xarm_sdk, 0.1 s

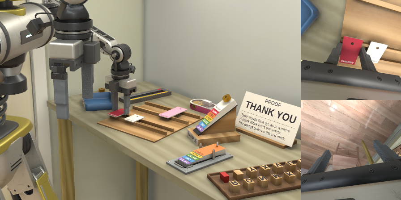R 351 -305 329, 0 0 -100, 0 100 0, 110. L 203 457 37, 0 0 -100, 90 -43 0, 45. Base. Camera 674 -1071 608, -22 92 -32, 97 23 1
right.set_servo_cartesian([351.4, -305.5, 329.4, -180.0, 0.0, 180.0])
right.set_gripper_position(850)
left.set_servo_cartesian([203.1, 457.2, 37.1, -180.0, 0.0, 64.4])
left.set_gripper_position(350)
base.move(0.0, 0.0, 0.0)

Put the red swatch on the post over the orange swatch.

left.set_servo_cartesian([203.1, 457.2, 52.0, -180.0, 0.0, 64.4])
left.set_gripper_position(345)
base.move(-0.1, 0.0, 0.0)
